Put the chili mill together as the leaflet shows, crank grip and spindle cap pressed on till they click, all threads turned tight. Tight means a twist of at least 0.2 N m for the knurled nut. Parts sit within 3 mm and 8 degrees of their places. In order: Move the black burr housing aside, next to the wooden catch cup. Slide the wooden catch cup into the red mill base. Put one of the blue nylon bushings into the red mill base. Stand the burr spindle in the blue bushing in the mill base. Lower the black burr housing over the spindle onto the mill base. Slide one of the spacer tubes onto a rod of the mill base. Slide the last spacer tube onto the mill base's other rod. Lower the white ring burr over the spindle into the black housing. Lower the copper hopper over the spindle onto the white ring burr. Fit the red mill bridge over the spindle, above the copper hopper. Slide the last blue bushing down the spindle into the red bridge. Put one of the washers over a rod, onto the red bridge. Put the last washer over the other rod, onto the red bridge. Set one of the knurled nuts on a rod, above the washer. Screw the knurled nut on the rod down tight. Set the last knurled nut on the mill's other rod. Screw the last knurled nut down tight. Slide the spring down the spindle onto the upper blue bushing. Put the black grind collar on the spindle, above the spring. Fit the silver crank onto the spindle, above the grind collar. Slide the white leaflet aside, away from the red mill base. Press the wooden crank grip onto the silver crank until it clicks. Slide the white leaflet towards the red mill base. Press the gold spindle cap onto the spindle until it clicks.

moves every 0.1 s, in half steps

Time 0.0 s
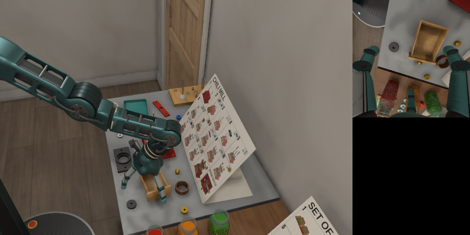C542 R488730420500600500599500515148t500416653i573542653m427542653e445649428

hold
R513500501497504493500t500506500i495497500m505497500
R533498503493510481500t500512500i490494500m510494500
R543500507489522470500t500511500i490494500m510494500
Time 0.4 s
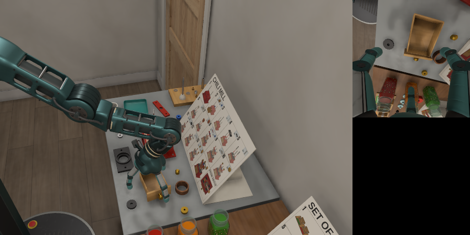C542 R493730420509600496599491509133t500425653i565538653m435538653e444650428

R545502511487536464500t500509500i491495500m509495500
R536504516486546463500t500506500i491495500m509495500
R527502520489552464500t500505500i491495500m509495500
R513500523494556468500t500505500i491495500m509495500
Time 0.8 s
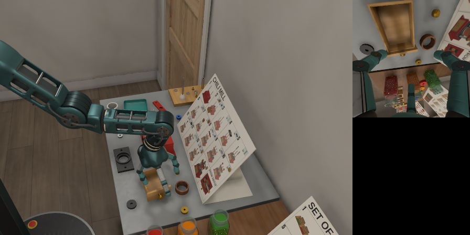C542 R501730424531593480591465477111t500433653i554531653m446531653e435660432

R505498524498558471500t500507500i491495500m509495500
R493498526501560474500t500508500i490494500m510494500
R481496530506560476500t500508500i490494500m510494500
R473496536511560479500t500508500i491495500m509495500
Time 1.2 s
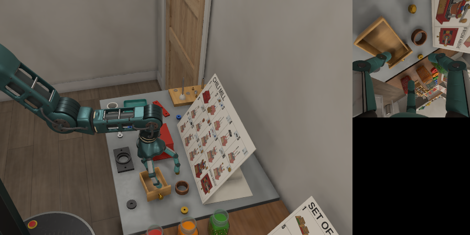C542 R499729430535587467564452441087t500443653i543525653m457525653e425668435

R465498539513562482500t500508500i496498500m504498500
R456500542517562487500t500508500i497498500m503498500
R449500547522560490500t500509500
R443502553526558495500t500505499i490494498m510494498
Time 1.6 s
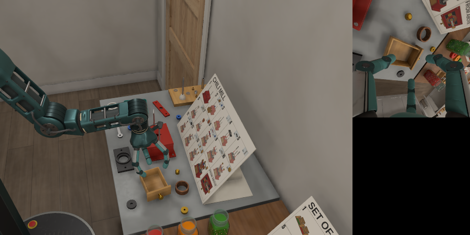C542 R489729439527589464526458413074t500454653i539522653m461522653e414675437

R436502558529558498500t500502500i499500500m501500500
R431502562532556501500t500501500
R428504565534554506500
R428510570536552510500i502501500m498501500
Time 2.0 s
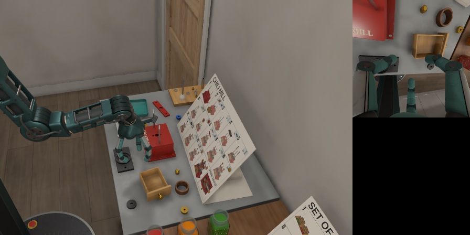C542 R474730454513597479488480403072t500455653i538522653m462522653e401681438

R428516570537548512500
R435530561533540513500
R448546545526530512500
R466552528515518507500
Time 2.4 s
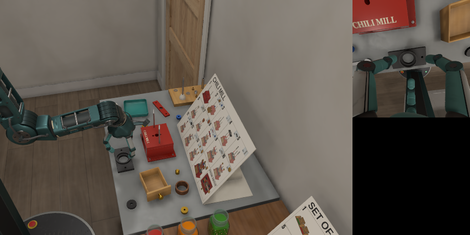C542 R460738466501600498463498407072t500455653i538522653m462522653e390684437

R485546510508508504500
R496532501
hold
hold
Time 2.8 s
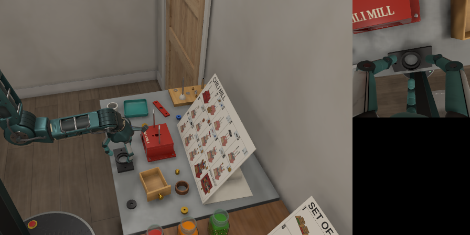C542 R459743467500600500461500408072t500455653i538522653m462522653e388684436

hold
hold
hold
hold
R498516501
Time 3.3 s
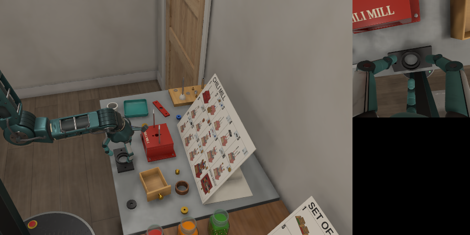C542 R459743467500600500461500408072t500455653i538522653m462522653e388684436

R496530501
R498532501
R500526500
R500516500
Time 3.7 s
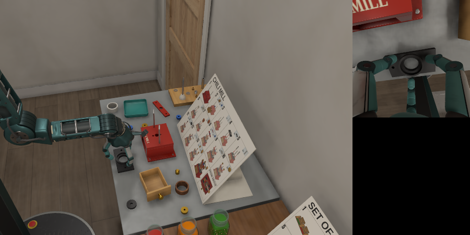C542 R459750467500600500461500408072t500455653i538522652m462522653e388684436

hold
hold
R500504500500500500500t500503500i498499500m503498500
Rt500505500i496498500m505497500
Rt500505500
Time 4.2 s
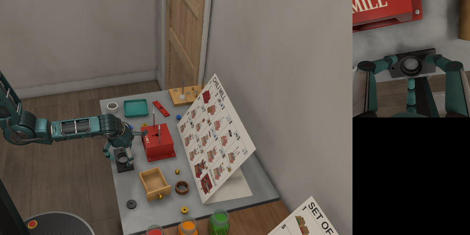C542 R459750467501600500461500408069t500457653i537521652m464521653e388684436

Rt500505500i496498500m505497500
Rt500506500i496498500m505497500
Rt500506500i496498500m505497500
Rt500506499i496498500m500500499
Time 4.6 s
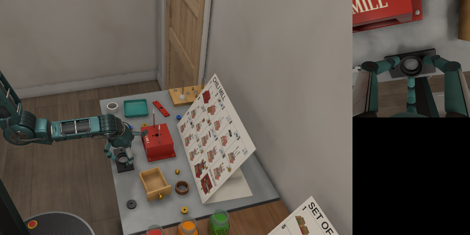C542 R459750467501600500461500408059t500463653i534520652m468519653e388684436

R498504501t500501499i496498500m500500499
Ri496498500
Rt500510497i489494497m513492496
Rt500520494i478487492m525486491
Rt500527490i469482485m533481484
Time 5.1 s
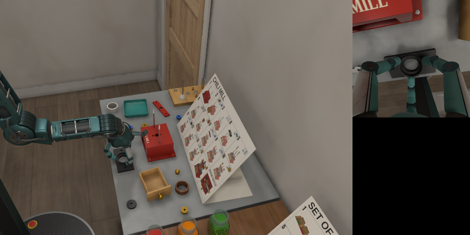C542 R459750467501600500461500408055t500465652i531518652m469518652e388684436

R497500499
R500484496m530482485
R501476487t500517493i476486488m525486487
R511472462t500518492i475485487m526485486
